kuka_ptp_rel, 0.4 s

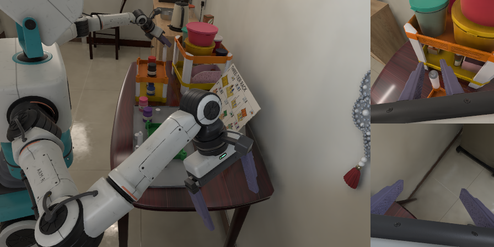R joints 122 85 -91 102 -102 105 -89, 427 -546 1110, 33 -26 -91, -94 -22 -27, 128. L joints 93 52 -90 44 -105 45 19, 737 599 1030, 72 27 -64, 35 -94 0, 35. Torso joints 344. Base. Camera 94 -864 1626, 41 71 -58, 90 -42 12

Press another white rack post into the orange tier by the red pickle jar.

L: PTP_REL {A1 5.07, A2 6.67, A3 -1.51, A4 19.49, A5 -7.66, A6 8.44, A7 14.05}
L: GRIP(39.5)
